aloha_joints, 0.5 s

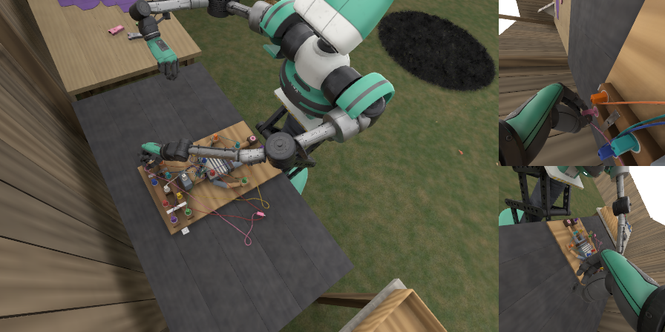R joints 75 72 -60 86 122 -95 -99, 454 -345 224, 19 8 -98, -39 92 0, 11, tips 22 31 124, 21 63 126, 5 50 120, -9 33 67, -20 34 60. L joints 77 -3 -93 40 81 -19 -60, 681 -125 55, 70 2 -71, -2 100 1, 1, tips 22 -36 125, 21 -59 127, 5 -44 117, -9 -33 67, -20 -34 60. Torso joints 281. Base. Camera 671 409 928, -34 -33 -88, -83 55 12
[1.339, -0.048, -1.631, 0.705, 1.410, -0.338, -1.050, 0.01, 0.022, -0.036, 0.125, 0.021, -0.059, 0.127, 0.005, -0.044, 0.117, -0.009, -0.033, 0.067, -0.020, -0.034, 0.060, 1.308, 1.253, -1.050, 1.503, 2.126, -1.662, -1.735, 0.11, 0.022, 0.031, 0.124, 0.021, 0.063, 0.126, 0.005, 0.050, 0.120, -0.009, 0.033, 0.067, -0.020, 0.034, 0.060, 0.281, 0.000, 0.000, 0.000]

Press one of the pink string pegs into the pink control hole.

[1.332, -0.049, -1.633, 0.702, 1.409, -0.336, -1.052, 0.00, 0.021, -0.038, 0.123, 0.021, -0.053, 0.125, 0.005, -0.045, 0.117, -0.009, -0.033, 0.068, -0.019, -0.035, 0.060, 1.309, 1.250, -1.050, 1.499, 2.125, -1.663, -1.735, 0.12, 0.022, 0.031, 0.124, 0.021, 0.063, 0.126, 0.005, 0.050, 0.120, -0.009, 0.033, 0.067, -0.019, 0.034, 0.060, 0.281, 0.000, 0.000, 0.000]
